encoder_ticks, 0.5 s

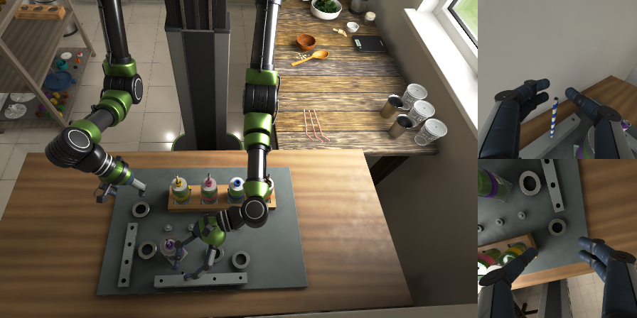R joints 6 15 103 42 -109 112, 549 -197 1034, 0 0 -100, -17 -98 0, 64, tips 0 -41 146, 12 39 147, -12 40 146. L joints -5 32 51 83 -72 3, 779 -14 1058, 78 -59 -21, -60 -80 0, 24, tips 0 21 145, 12 -20 147, -12 -20 146. Torso joints 739. Base. Camera 890 77 1808, -50 7 -86, 4 100 6
2112,2223,3221,2530,812,3321,64,0,-41,146,12,39,147,-12,40,146,1994,2412,2631,2988,1228,2085,24,0,21,145,12,-20,147,-12,-20,146,739,0,0,2048

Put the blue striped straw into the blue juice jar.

2112,2222,3222,2530,812,3321,64,0,-41,146,12,40,147,-12,40,147,1994,2449,2492,3024,1238,1980,24,0,21,145,12,-20,146,-12,-20,146,739,0,0,2048
